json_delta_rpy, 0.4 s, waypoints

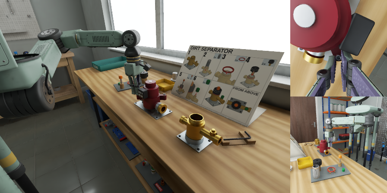R 632 -26 96, 0 0 -100, -99 -15 0, 8. Base. Camera 178 -501 390, 65 61 -45, 65 -75 -7

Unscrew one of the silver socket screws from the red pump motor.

{"arm": {"position": {"x": -0.9, "y": -1.0, "z": -0.9}, "rotation": {"roll": 0.0, "pitch": 0.0, "yaw": 12.3}, "grip": 0.12}}
